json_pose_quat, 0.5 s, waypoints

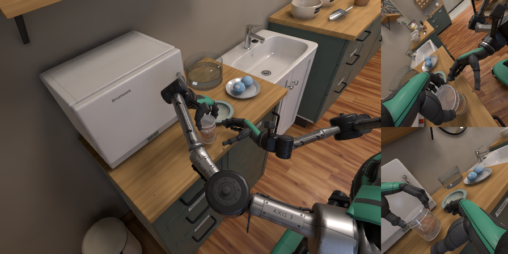R 550 67 71, 73 61 -31, 64 -77 2, 90, tips 15 -6 124, 21 99 125, 4 99 125, -12 100 121, -28 100 105. L 602 112 131, -2 1 -100, -2 100 1, 63, tips 17 -9 124, 21 -86 126, 4 -88 125, -13 -82 122, -27 -83 109. Camera 174 521 727, 55 -42 -72, -70 -71 -11
{"right": {"position": [0.550, 0.067, 0.071], "rotation": [0.194, -0.758, -0.282, -0.554], "gripper": 0.090, "thumb": [0.015, -0.006, 0.124], "index": [0.021, 0.099, 0.125], "middle": [0.004, 0.099, 0.125], "ring": [-0.012, 0.100, 0.121], "little": [-0.028, 0.100, 0.105]}, "left": {"position": [0.602, 0.112, 0.131], "rotation": [0.012, 0.009, -1.000, -0.007], "gripper": 0.063, "thumb": [0.017, -0.009, 0.124], "index": [0.021, -0.086, 0.126], "middle": [0.004, -0.088, 0.125], "ring": [-0.013, -0.082, 0.122], "little": [-0.027, -0.083, 0.109]}}

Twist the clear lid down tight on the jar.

{"right": {"position": [0.522, 0.002, 0.088], "rotation": [0.138, -0.780, -0.275, -0.544], "thumb": [0.015, -0.005, 0.124], "middle": [0.004, 0.098, 0.125], "ring": [-0.012, 0.099, 0.122], "little": [-0.028, 0.099, 0.105]}, "left": {"position": [0.646, 0.029, 0.139], "rotation": [0.007, 0.268, -0.963, -0.003], "gripper": 0.048, "thumb": [0.019, -0.055, 0.112], "index": [0.020, -0.063, 0.123], "middle": [0.005, -0.071, 0.122], "ring": [-0.013, -0.076, 0.121]}}
